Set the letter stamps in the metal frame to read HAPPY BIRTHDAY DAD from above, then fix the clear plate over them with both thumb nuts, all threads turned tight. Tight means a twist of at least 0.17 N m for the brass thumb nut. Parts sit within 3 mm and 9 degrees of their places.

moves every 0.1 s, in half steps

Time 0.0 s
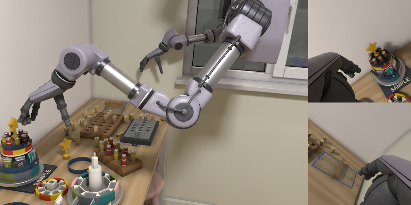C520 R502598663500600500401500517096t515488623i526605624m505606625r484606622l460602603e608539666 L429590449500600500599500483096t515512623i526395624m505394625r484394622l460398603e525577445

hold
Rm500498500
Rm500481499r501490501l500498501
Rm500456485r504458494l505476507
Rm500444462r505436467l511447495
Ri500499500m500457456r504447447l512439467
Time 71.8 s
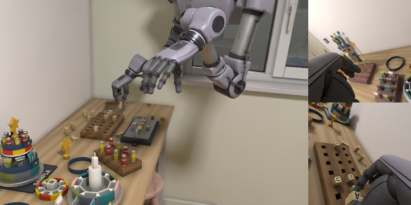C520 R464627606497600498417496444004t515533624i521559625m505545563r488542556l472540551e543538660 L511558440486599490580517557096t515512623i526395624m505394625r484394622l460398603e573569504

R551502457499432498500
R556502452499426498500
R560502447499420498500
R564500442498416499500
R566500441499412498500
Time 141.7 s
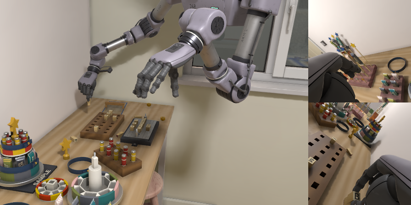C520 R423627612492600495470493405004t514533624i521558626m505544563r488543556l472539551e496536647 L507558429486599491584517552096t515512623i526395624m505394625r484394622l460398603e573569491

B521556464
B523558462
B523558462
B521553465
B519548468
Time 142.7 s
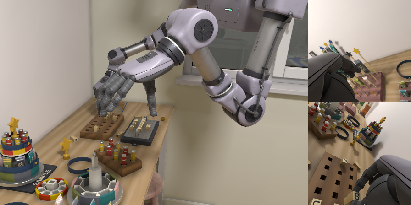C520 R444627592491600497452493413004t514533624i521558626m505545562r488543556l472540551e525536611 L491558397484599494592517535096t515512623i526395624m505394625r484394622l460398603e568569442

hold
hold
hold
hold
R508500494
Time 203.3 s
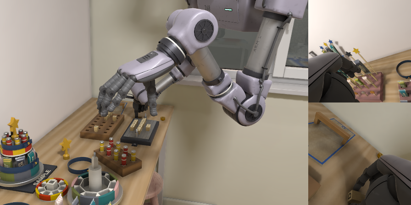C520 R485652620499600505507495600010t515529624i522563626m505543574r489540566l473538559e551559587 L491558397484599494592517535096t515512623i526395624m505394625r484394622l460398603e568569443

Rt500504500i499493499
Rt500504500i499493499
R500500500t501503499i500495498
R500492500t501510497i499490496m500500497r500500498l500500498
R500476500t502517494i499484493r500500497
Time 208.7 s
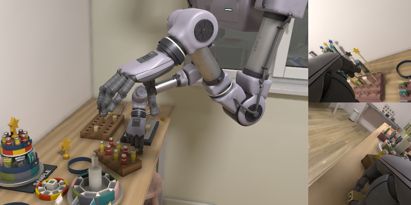C520 R494653525501600495494495400004t514533624i521558625m505544563r488543556l472540551e560566566 L491558397484599494592517535096t515512623i526395624m505394625r484394622l460398603e568569443

Rt501506498i499494498
Rt500499500i500501500m500499500
Rm500499500
Rt500499500
Rt500499500i500500499
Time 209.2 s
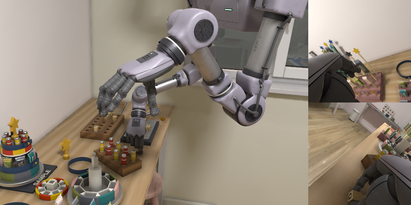C520 R493653525501600495494495400006t514531624i522560626m505544563r488543556l472540551e559566566 L491558397484599494592517535096t515512623i526395624m505394625r484394622l460398603e568569443

Rt500498500i500502500
Rt501494500i501507500m500500502r500499502l500499502
Rt501493500i501507500m500500506r500499505l500499504
Rt501493500i500505500m500499508r500498508l501498505
Rt500495500m500499507r500498506l500499505
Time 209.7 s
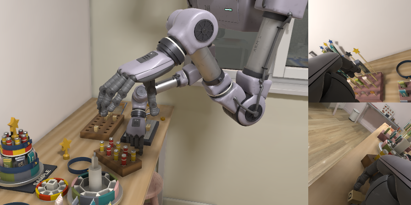C520 R493653525501600495494495400016t515525624i522567625m505544568r488541560l473538555e559566566 L491558397484599494592517535096t515512623i526395624m505394625r484394622l460398603e568569443

R502494500m500500505r500499505l500499504
R502486500498500504500t500498501m500500503l500500503
R506478502495500516500t500502501i500499500r500500502
R510474502493500528500t500504500m500500501
R518476505488500540500t500504500
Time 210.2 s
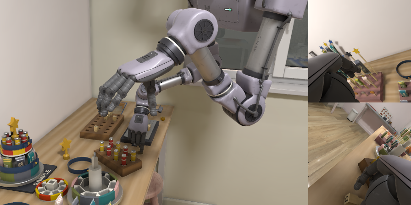C520 R494648525490599492495492400016t515524625i522567626m505543573r489540566l473538559e566563570 L491558397484599494592517535096t515512623i526395624m505394625r484394622l460398603e568569443

R520482505484500551500
R522492507484500555500m500500501
R520500505484500555500
R516504505488500546500
R512504506493500532500
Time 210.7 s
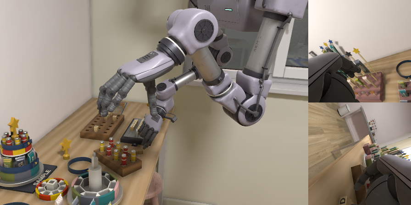C520 R498646526446582480502478403014t515526625i522566626m505543574r489540566l473538559e577555579 L492558397484599494592517535096t515512623i526395624m505394625r484394622l460398603e568569443

R506502502495500520500
hold
hold
hold
R492508498
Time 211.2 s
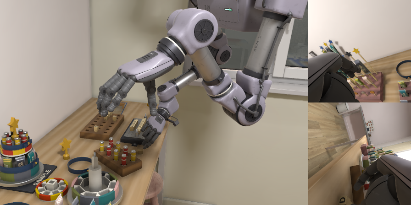C520 R498646526439577479504476403014t515526625i522566626m505543574r489540566l473538559e577554581 L491558397484599494592517535096t515512623i526395624m505394625r484394622l460398603e568569443

R486516495
R484522495
R490524498
R496520498
R500514500
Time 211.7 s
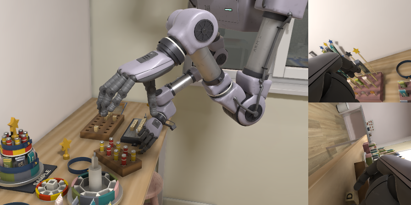C520 R496651525439577479504476403014t515526625i522566626m505543574r489540566l473538559e572558578 L491558397484599494592517535096t515512623i526395624m505394625r484394622l460398603e568569443

R500506500
hold
hold
R500504500t501502500i500498500
R500506500t500505500i499495500
Rt501505500
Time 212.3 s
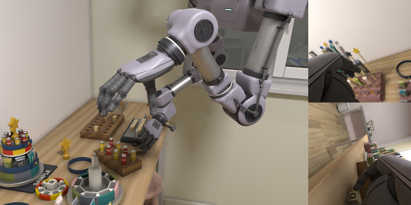C520 R496652526439577479504476403011t513528624i522564626m505543574r489540566l473538559e572558578 L491558397484599494592517535096t515512623i526395624m505394625r484394622l460398603e568569443

Rt502505500i500495500
R500502498498498500500t502505500i500495500
Rt502505500i500495500
R500496500t502502499i500497499
R500488498t502508497i499491496m500500498r500500499l500500499
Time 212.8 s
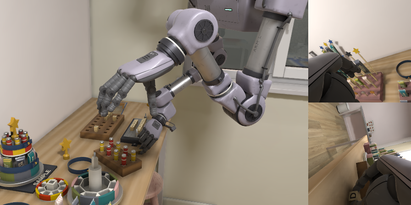C520 R496652526439576478505476403005t514532625i522560626m505543574r489540566l473538559e571558578 L491558397484599494592517535096t515512623i526395624m505394625r484394622l460398603e568569443

R500468500t502514495i499485494m500500497r500500497l500500497
R500448500t501510497i499491497m500500497
R500438500500502498500t501507498i499494498m500500497r500500497
R498440498502504492500t502508498i499493497m500500497r500500497l500500498
R496456498505508480500t502510498i499491497m500500497l500500498
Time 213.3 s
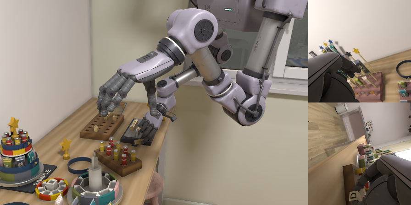C520 R496639526442578479503476403004t513533624i521559625m505543570r489540562l473538556e579553582 L491558397484599494592517535096t515512623i526395624m505394625r484394622l460398603e568569443

R494474496507516466500t502511497i499489496m500500497r500500497l500500498
R492488496508522452500t503513496i499488495m500500497r500501497l500501498
R490496498508526446500t503514495i499486494m500500497l500501498
R488498500508528442500t503516495i499484494m500500497r500501498l500501498
R490500500504528440500t503514496i499486495m500500497r500501498l500501498
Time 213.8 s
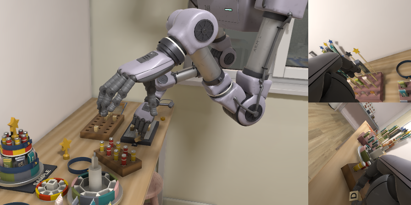C520 R495636525478597493476487404003t513534624i521558625m505543565r488541558l473539553e579557572 L492558397484599494592517535096t515512623i526395624m505394625r484394622l460398603e568569443

R488500500500526440500t504516495i499485494m500501498
R490502502498526440500t503510497i499490496r500501499l500501499
R490502504496526442500t503509498i499491497m500501499r500501499l500501499
R492504504492526442500t503506499i499494498
R490504504488526441500r500501500
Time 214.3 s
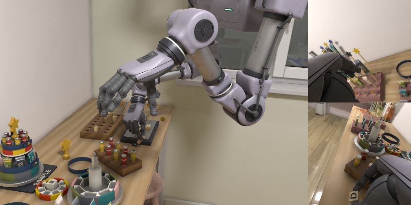C520 R494637526532594489451506413004t513533624i521559625m505545563r488543556l472540551e562563573 L491558397484599494592517535096t515512623i526395624m505394625r484394622l460398603e568569443

R492506504486526443500t503508497i499492497
R494510506484526445500t502508497
R496516506482524451500
R496524504485516465500t502508498i499493498
R498534504491510478500t502507498i499494498
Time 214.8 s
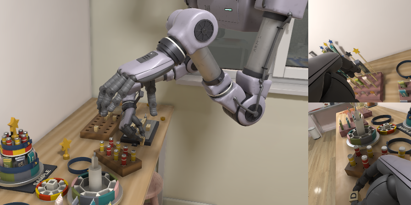C520 R494639526566567466440520423004t513533624i521559625m505545563r488543556l472540551e545564577 L491558397484599494592517535096t515512623i526395624m505394625r484394622l460398603e568569443

R500536500t502508498i499493498
R500534500500502498500t502509498i499491497
R500524500t502508498i499492497
R500514500t502507499i500493498
hold
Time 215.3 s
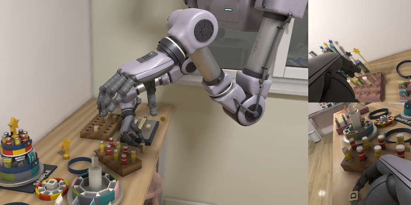C520 R494647526568564464439522424004t513533624i521559625m505545563r488543556l472540551e541565573 L491558397484599494592517535096t515512623i526395624m505394625r484394622l460398603e568569443

Rt502507498m500500501l500500501
hold
R500500500
hold
R500504500
